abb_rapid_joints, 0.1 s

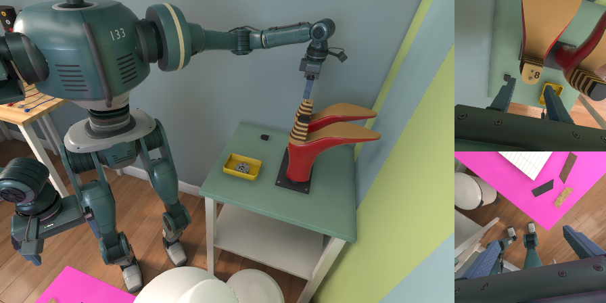R joints 53 50 -65 121 -113 97 -115, 370 -192 200, 0 0 -100, 0 -100 0, 110. L joints -48 69 68 90 75 -108 18, 249 645 317, 0 1 -100, 62 -78 -1, 50. Torso joints 447. Base. Camera 802 -69 731, -64 43 -64, 54 84 3
T_ROB_R: MoveAbsJ [52.6,49.7,-65.5,120.9,-112.8,97.1,-115.3], vmax, fine, tool0;
T_ROB_R: g_MoveTo 110.0;
T_ROB_L: MoveAbsJ [-47.6,69.4,68.4,89.8,74.9,-108.3,17.9], vmax, fine, tool0;
T_ROB_L: g_MoveTo 50.1;
Set_torso [447.3];
Set_base [0.0,0.0,0.0];

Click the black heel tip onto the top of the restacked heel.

T_ROB_R: MoveAbsJ [52.6,49.6,-65.4,121.0,-112.8,97.1,-115.3], vmax, fine, tool0;
T_ROB_L: MoveAbsJ [-48.2,63.1,70.0,96.6,73.0,-109.8,18.1], vmax, fine, tool0;
T_ROB_L: g_MoveTo 47.9;
Set_base [-0.2,0.0,0.0];
